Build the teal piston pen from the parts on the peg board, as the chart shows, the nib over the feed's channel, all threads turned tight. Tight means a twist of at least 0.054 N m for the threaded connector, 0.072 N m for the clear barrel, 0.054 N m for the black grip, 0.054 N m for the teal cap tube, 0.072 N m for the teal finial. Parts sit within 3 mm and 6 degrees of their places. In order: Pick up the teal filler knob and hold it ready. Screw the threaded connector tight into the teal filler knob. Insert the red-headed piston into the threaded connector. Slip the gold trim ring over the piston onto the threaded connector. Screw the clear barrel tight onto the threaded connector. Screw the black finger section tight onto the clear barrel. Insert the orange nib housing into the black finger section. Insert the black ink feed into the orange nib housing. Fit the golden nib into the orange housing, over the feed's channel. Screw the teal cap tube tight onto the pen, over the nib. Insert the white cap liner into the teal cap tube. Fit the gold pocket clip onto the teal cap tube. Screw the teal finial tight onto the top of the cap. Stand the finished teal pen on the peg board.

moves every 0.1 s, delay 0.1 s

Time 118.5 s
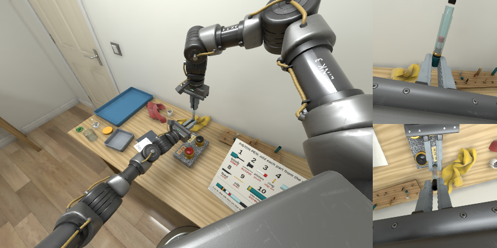C548 R511617382500600501417500556010e559523349 L513640384570500571571500430012e435624279 E480548

R500503500500484500500
R500503500500490500500
R500503500500501500500
R500502499500523500500
R500500499500544501500
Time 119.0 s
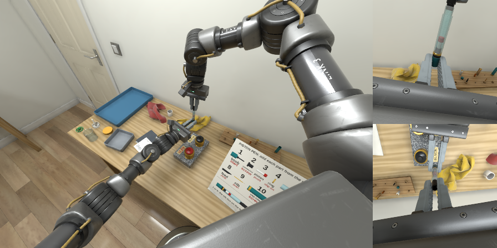C548 R511618382500600501414500552010e559524350 L513640384570500571571500430012e435624279 E480548

R500500500500555501500e505507502
R500501500500556501500
R500500500500557501500
R500500500500557501500
R500500500500556501500e502506502
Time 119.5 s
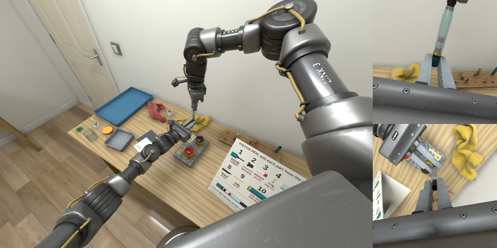C548 R511618382500600501501499600010e561529351 L513640384570500571571501430012e435624279 E480548

R500501500500556501500
R500500500500557500500e499500500
R500501500500557500500e499498499
R499500500501556501500
R499500500501557501500e501500500
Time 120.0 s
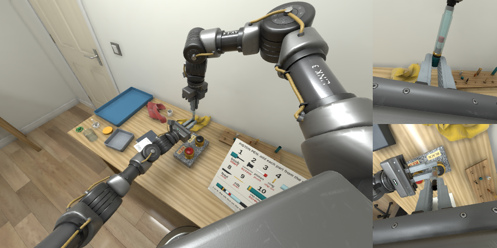C548 R511618382500600501581500558010e561530351 L513640384570501571571500430012e435623279 E480548

R500500500500556501500
R500500500500557500500e499500500
R500501500500557500500e500500500
R500500500500557501500e500496499
R500501500501557501500
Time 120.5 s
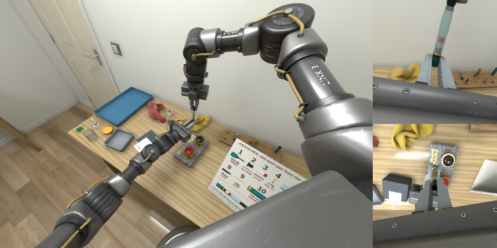C548 R511618382500600501592500460010e561530351 L513640384570500571571500430012e435624279 E480548

R500500500500557500500e500501500
R500501500500557500500e498500500
R500501500500557500500e500497499
R500501499500557501500
R500500499500557500500e500500500
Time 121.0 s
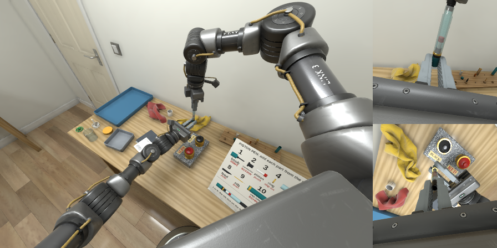C548 R511618382500600501510501401010e561530351 L513640384570500571571500430012e435624279 E480548

R500501500500557500500e498500500
R500500500500557500500e499497499
R500501500500556501500
R500500499500556501500e501500500
R500501499500556501500
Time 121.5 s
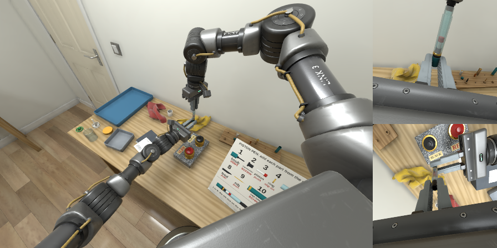C548 R511618382500600501419500441010e562530351 L513640384570501571571500430012e435624279 E480548

R500500500500553500500e501505501
R500501500500534500500
R500501500500513500500
hold
hold
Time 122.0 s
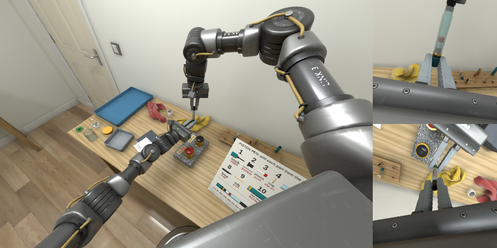C548 R511618382500600501400500499010e562532352 L513640384570500571571500430012e435624279 E480548

R500500500500500500510
R500500500500500500509
hold
hold
R500500499500496500500
R500500499500477500500
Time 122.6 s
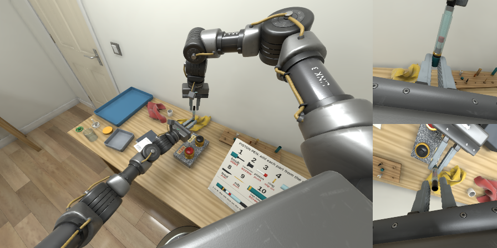C548 R511618382500600501400500498019e562532352 L513640384570500571571500430012e435624279 E480548

R500499500500456500500e497490498
R500499500500445499500
R499499500501443499500
R499500499500444499500e496488496
R500499500500443499500
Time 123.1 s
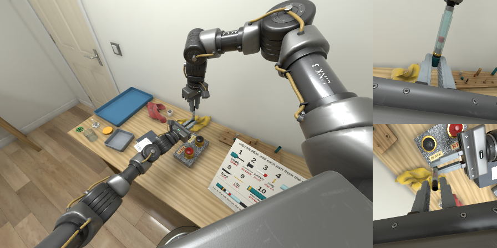C548 R511619382500600501435501424019e560527350 L513640384570500571571500430012e435624279 E480548

R500499500500444500500e499494498
R500499500500443500500
R500500500500444499500e500501500
R500500500500444499500
R500500499500443499500e501500500
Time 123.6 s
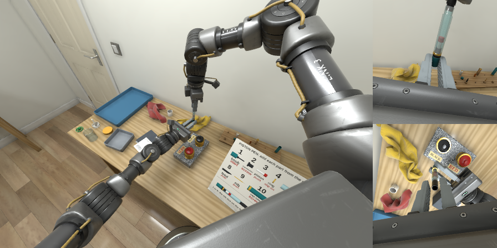C548 R511618382500600501533501406019e559525350 L513640384570500571571500430012e435624279 E480548

R500499500500443499500
R500500499500443499500e501503501
R500499500500443500500
R501500500500444500500e502500500
R500499500500443500500e501500500
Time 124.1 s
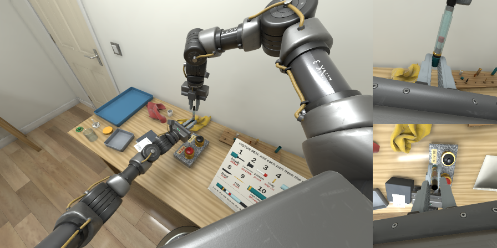C548 R511618382500600501598500482019e559524350 L513640384570500571571500430012e435624279 E480548

R500500499500444499500e500501500
R500500500501444499500e500500500
R500500500501443500500
R500499500500443500500e500499500
R500499500500443499500e500500500
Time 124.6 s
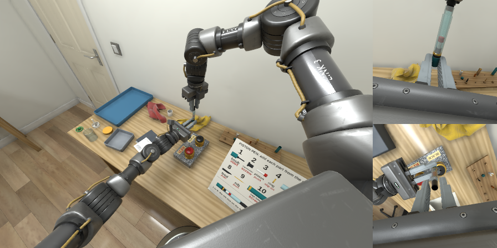C548 R511618382500600501565499576019e559524350 L513640384570500571571500430012e435624279 E480548

R500500500500448499500e501503501
R500500499500467499500
R500500499500487500500
R499499500
R500499500500500500481
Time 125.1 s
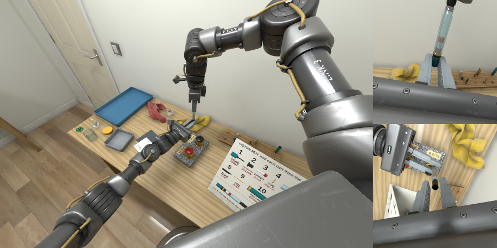C548 R511618382500600501509499600019e560525350 L513640384570500571571500430012e435624279 E480548

hold
hold
hold
R500500500500504500500
R500500500500524500500
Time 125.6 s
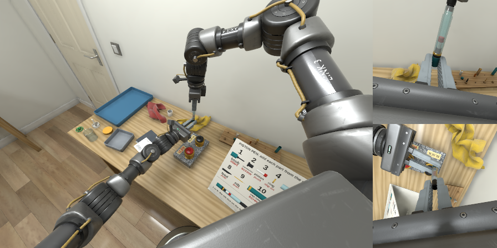C548 R511618382500600501509499600010e559525350 L513640384570500571571500430012e435624279 E480548

R500500500500545501500
R500501500500555501500
R500501500500556501500
R500500500500556501500e502504501
R500500500500556501500
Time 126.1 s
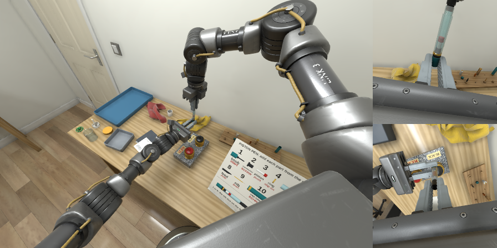C548 R511618382500600501581500559010e561529351 L513640384570501571571501430012e435624279 E480548

R499500499500557500500e499500500
R499500499500557500500
R500500500500556501500e499499500
R500501500500557501500e500500500
R500500500500557501500e500499500
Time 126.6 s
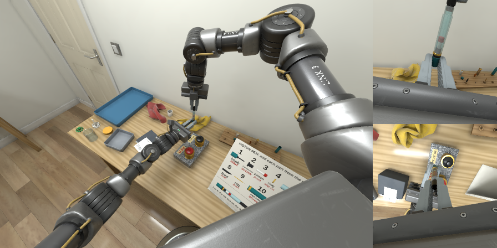C548 R511618382500600501595500469010e561530351 L513640384570500571571500430012e435624279 E480548

R500500500500557500500e500500500
R500500500500556500500e499500500
R500501500500557500500e500501500
R500500500500557501500e501500500
R500500500500557501500e501500500
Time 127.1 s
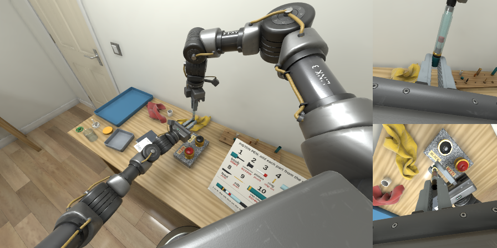C548 R511618382500600501510501401010e561530351 L513640384570500571571500430012e435624279 E480548

R500500499500557500500e499500500
R500501499500557500500e500500500
R500501500500556500500e499500500
R500500500500557501500e500500500
R500500500500557501500
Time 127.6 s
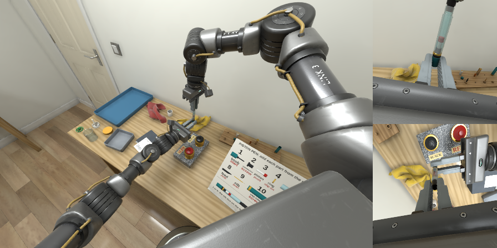C548 R511618382500600501419500441010e561530351 L513640384570500571571501430012e435624279 E480548

R500500500500553500500
R500501500500533500500
R500501500500513500500
hold
R500500499
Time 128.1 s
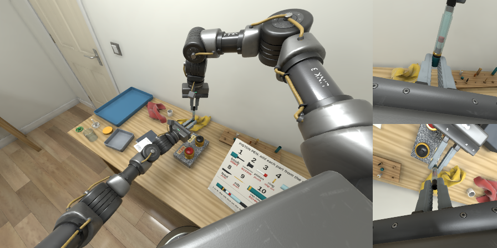C548 R511618382500600501400500499010e562533352 L513640384570500571571500430012e435624279 E480548

R500500499500500500510
R500500500500500500509
hold
hold
R500500499500496500500
R500500499500476500500e499492498
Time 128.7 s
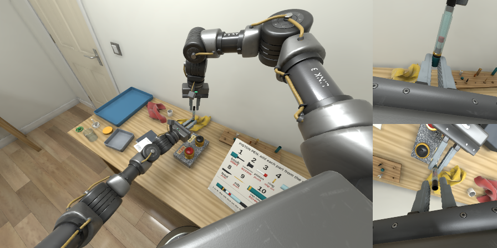C548 R511618382500600501400500499019e562533352 L513640384570500571571500430012e435624279 E480548

R500499500501455500500
R500499500501445499500
R500500499500444499500
R500500500500444499500e495488497
R499500500500444499500
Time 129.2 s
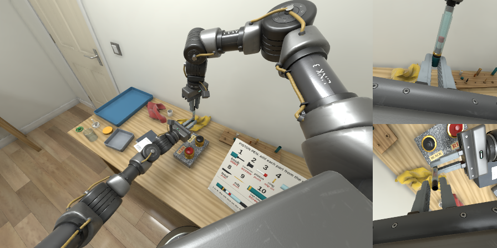C548 R511618382500600501435501424019e560527351 L513640384570500571571500430012e435623279 E480548

R499499500500443499500
R500500499500443499500e499495498
R500500500500443500500e501500500
R501500500500444499500
R501500500500444499500e500501500
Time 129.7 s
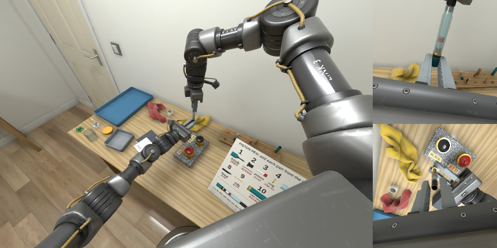C548 R511618382500600501524501403019e559525350 L513640384570500571571500430012e435624279 E480548

R499500499500443499500
R499500499500444500500e502503501
R500499500500443500500
R501500500500443499500e501502501
R500500500500443499500
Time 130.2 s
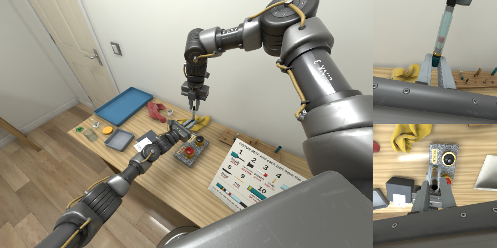C548 R511618382500600501598500482019e559525350 L513640384570500571571500430012e435623279 E480548

R500501500500443499500e500501500
R500500500500443500500
R500500500500443500500e502501500
R500499500500444500500
R500500499500444499500e500500500
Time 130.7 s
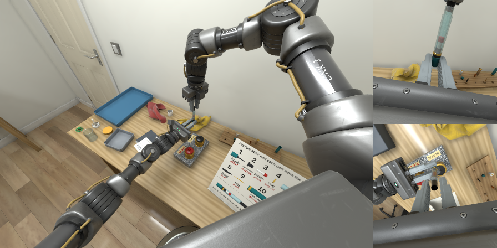C548 R511618382500600501565500576019e559524350 L513640384570500571571500430012e435624279 E480548

R499500500501447499500e501502501
R499500500500467500500
R500500500500488500500
R501500500500498500500
R501500499500500500481
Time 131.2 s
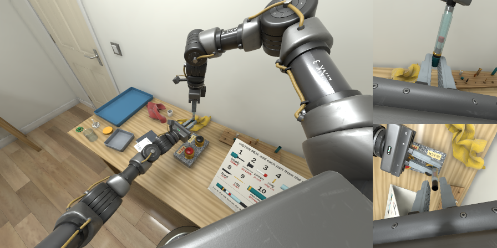C548 R511619382500600501509499600019e559525350 L513640384570500571571500430012e435624279 E480548

hold
hold
hold
R499500500500504500500
R499500500500523500500
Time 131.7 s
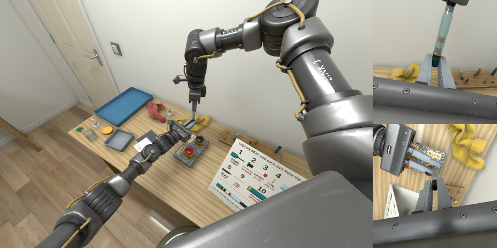C548 R511619382500600501510499600010e559525350 L513640384570500571571501430012e435624279 E480548

R500499500500544500500
R500500500500555501500
R500500500500557501500
R500500500500556501500e503508502
R500500500500556500500e500501500
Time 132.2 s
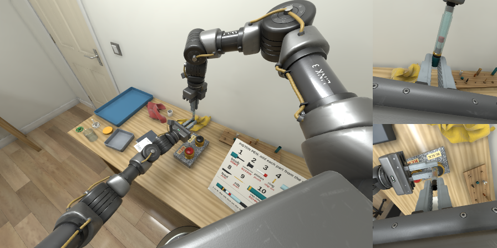C548 R511619382500600501575500566010e561530351 L513640384570500571571500430012e435624279 E480548

R499499500500557500500
R499499500501556500500e500500500
R500500500501557501500e500499500
R501500500500557501500e500496499
R501500500500557501500
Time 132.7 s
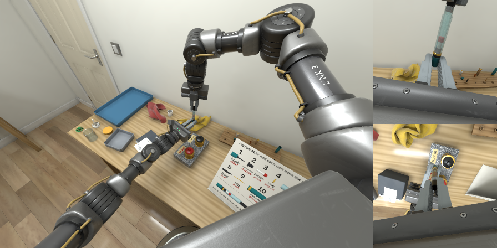C548 R511619382500600501595501469010e561530351 L513640384570500571571500430012e435624279 E480548

R500499500500557500500e499500500
R500500500500557500500
R500500500500557500500e498499500
R500500500500557501500
R500499500500556500500e499497499
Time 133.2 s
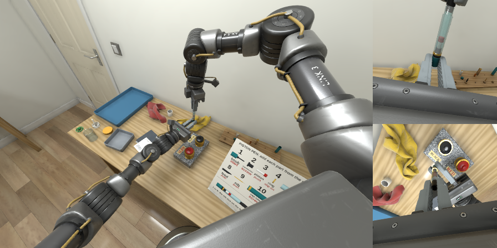C548 R511619382500600501510501400010e562531352 L513640384570500571571501430012e435623279 E480548

R500500499500556500500e499498499
R500500499500557500500e500497499
R500500499500557501500
R500499500500557501500e501503501
R500500500500557501500e499500500
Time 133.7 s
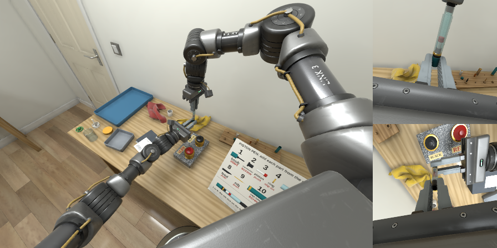C548 R511619382500600501419501442010e562531352 L513640384570500571571501430012e435624279 E480548

R500500500500552500500
R500500499500533500500
hold
R500500500500502500500
hold
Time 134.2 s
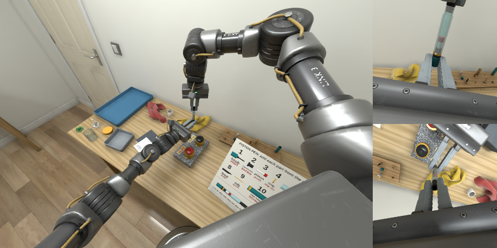C548 R511619382500600501400500499010e562532352 L513640383570500571571501430012e435624279 E480548

R500500500500500500510
R500500499500500500509
hold
R500499500
R500499500500496500500
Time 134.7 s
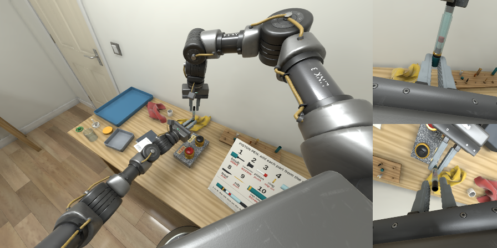C548 R511619382500600501400500499019e562532352 L513640384570500571571500430012e435624279 E480548

R500500500500477500500e500492498
R500500500500456500500
R500499500500445499500
R500499499500443499500
R500500499500443499500e496487496
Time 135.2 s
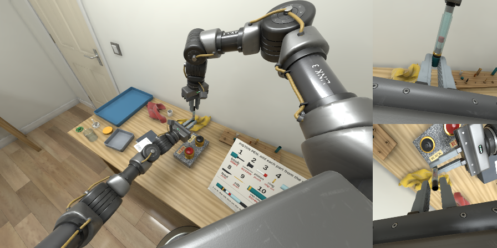C548 R511619382500600501427501432019e560528351 L513640384570500571571500430012e435624279 E480548

R500500500500443500500
R500499500500443500500e498494498
R500499500500444499500
R500500500501444499500e501500500
R499500500500443500500
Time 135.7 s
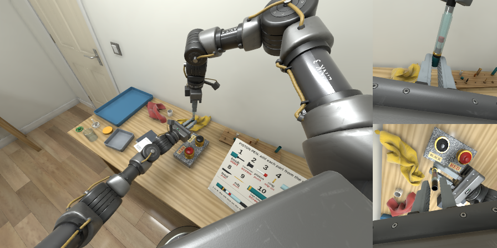C548 R511618382500600501523501403019e559525350 L513640384570500571571500430012e435624279 E480548

R500500499500443499500e501502501
R500499500500442499500
R500500500500443499500e500501500
R500499500500444500500e502501500
R500500499500444500500e502501500
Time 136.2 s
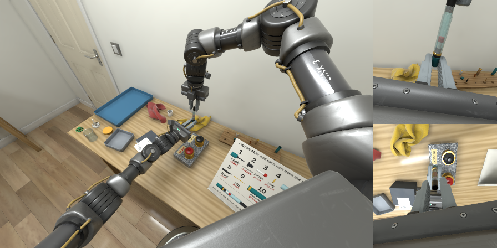C548 R511619382500600501596500472019e559525350 L513640384570500571571500430012e435624279 E480548

R500500500500443499500e500500500
R500500500501443499500
R500500500500443500500e501502501
R500499499500444499500
R500500500500444499500e501501500
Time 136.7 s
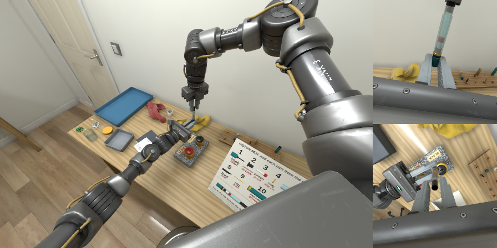C548 R511619382500600501573499569019e559525350 L513640384570500571571500430012e435624279 E480548

R500499500500443500500
R500500500500447500500e501502501
R500499500500466500500
hold
hold
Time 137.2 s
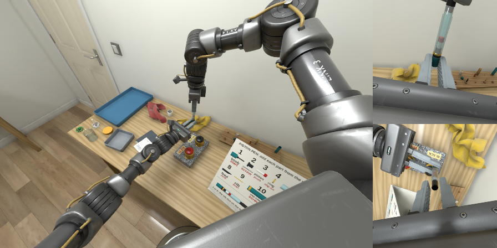C548 R511619382500600501509499600019e559525350 L513640384570500571571500430012e435624279 E480548

R500500499500500500481
hold
hold
hold
R500500500500504500500
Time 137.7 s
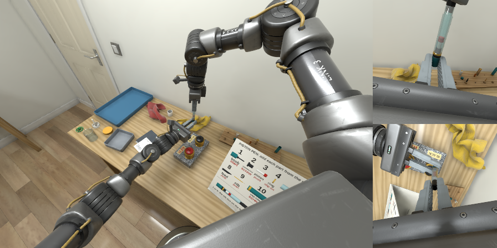C548 R511619382500600501509499600010e560525350 L513640384570500571571501430012e435624279 E480548

R500500500500523500500
R500500500500544500500
R500500500500554500500
R500500500500557500500
R500500500500557501500e501507502
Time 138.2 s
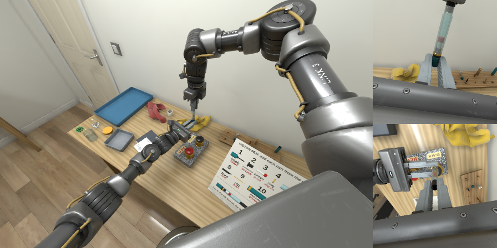C548 R511619382500600501575499567010e561530351 L513640384570500571571500430012e435624279 E480548

R500500500500557501500e502501500
R500500499500556500500e499500500
R500499499500557500500e499500500
R500500500500557500500e499500500
R500500500500557500500e500500500
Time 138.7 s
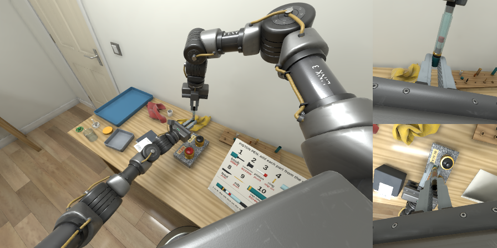C548 R511619382500600501595501469010e561530351 L513640384570500571571501430012e435624279 E480548

R500500500500557500500e499500500
R500500500500557500500e500501500
R500500500500557501500e500500500
R500500500500557501500e500499500
R500500499500556500500
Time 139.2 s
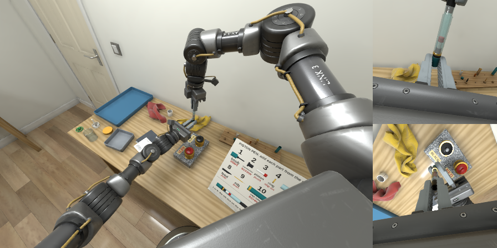C548 R511619382500600501521501402010e561530351 L513640384570500571571501430012e435624279 E480548

R500500499500557500500e499500500
R500500500500557501500e500500500
R500500500500557501500e501497499
R500500500500556501500
R500500500500556500500e499500500
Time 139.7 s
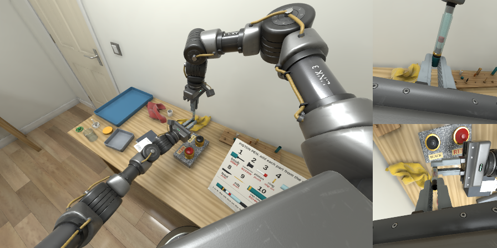C548 R511619382500600501433501425010e561530351 L513640384571500571571501429012e435624279 E480548

R500500500500558500500
R500500500500553501500e502504501
R500500499500535501500
hold
R500500500
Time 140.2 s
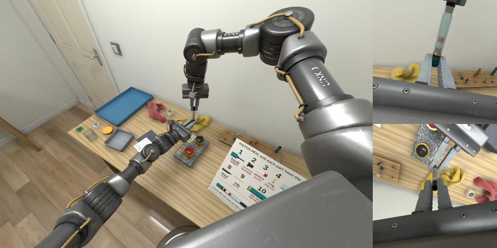C548 R511619382500600501400500499010e562532352 L513640384571500571571500429012e435623279 E480548

hold
R500500500500500500510
hold
R500500500
hold
hold
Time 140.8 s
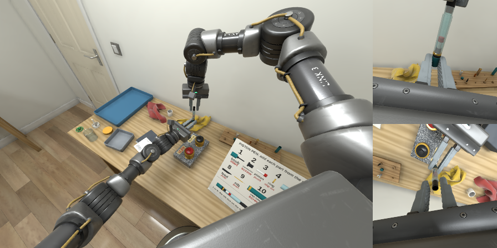C548 R511619382500600501400500499020e562532352 L513640384570500571571500430012e435624279 E480548

hold
R500500500500477499500
R500500500500454499500
R500499499500444499500
R499499499500444500500e497488497
R500500499500443500500
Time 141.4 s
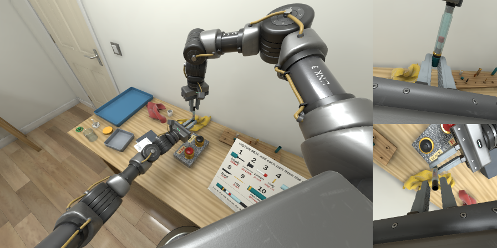C548 R511619382500600501421501439020e561528351 L513640384570500571571500430012e435624279 E480548

R500500500500443499500
R500499500500442499500
R500500500500447500500
R500500500500468500500
R500500500501487500500
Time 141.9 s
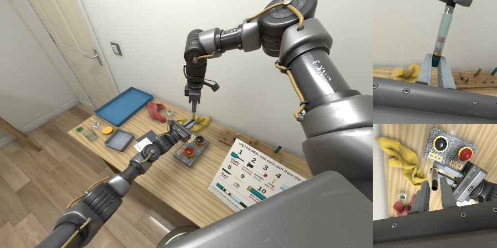C548 R511619382500600501507501400020e559525350 L513640384570500571571500430012e435624279 E480548

hold
R500500499500500500480
hold
hold
hold
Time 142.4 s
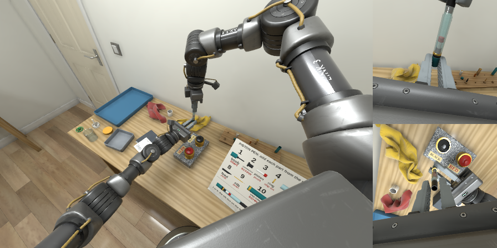C548 R511619382500600501512501401011e559524350 L513640384570500571571500430012e435624279 E480548

R500500500500504500500
R500500500500524500500
R500499500500545500500
R500500500500555501500
R500500500500556501500
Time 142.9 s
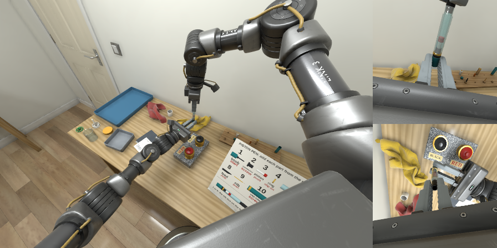C548 R511619382500600501469501405011e561528351 L513640384571500571571501429012e435623279 E480548

R501500500500557501500
R500500500500557501500e501501500
R500500500500557501500
R500499499500553500500
R500499499499534500500
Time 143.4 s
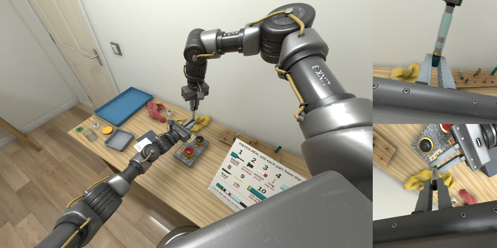C548 R511619382500600502402500479011e562532352 L513640384571500571571500429012e435623279 E480548

R500500500
R500500500500502500500
R500500500
R500499500500500500510
R500500500500500500509
